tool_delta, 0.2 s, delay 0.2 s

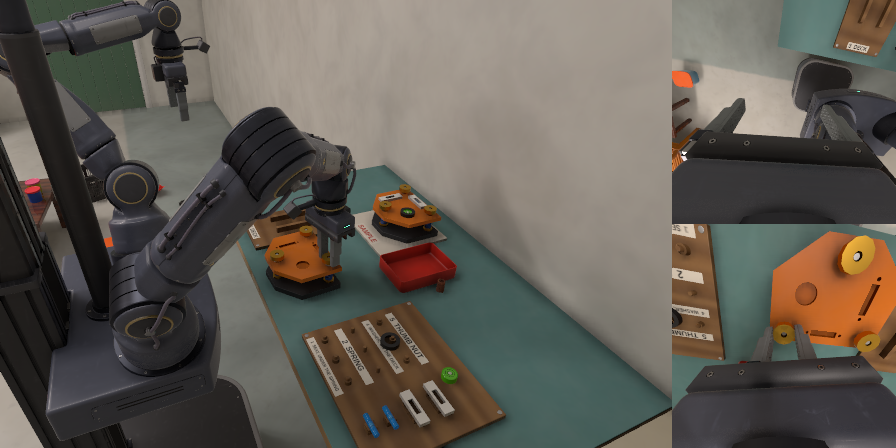R -3 591 791, 0 100 -1, -63 1 78, 29. L -398 387 1140, 0 100 0, 49 0 -87, 110. Base. Camera 663, 1 54 84, 100 -2 0

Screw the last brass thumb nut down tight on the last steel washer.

R500499501500500554496 B500500500
